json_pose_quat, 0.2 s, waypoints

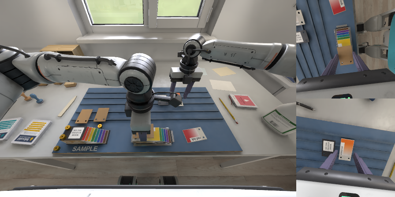R 519 -165 57, 0 0 -100, 1 -100 0, 66. L 311 18 86, 0 0 -100, -100 -1 0, 57. Base. Head 0 49. Camera 148 0 458, 66 0 -75, 0 -100 0
{"right": {"position": [0.519, -0.165, 0.057], "rotation": [0.001, 1.000, 0.007, -0.001], "gripper": 0.066}, "left": {"position": [0.311, 0.018, 0.086], "rotation": [0.000, 0.711, -0.703, 0.002], "gripper": 0.057}, "base": [0.000, 0.000, 0.000], "head": [0.001, 0.850]}

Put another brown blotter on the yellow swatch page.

{"right": {"position": [0.518, -0.166, 0.047]}, "left": {"position": [0.311, 0.021, 0.079], "rotation": [-0.001, 0.710, -0.704, 0.000], "gripper": 0.053}}
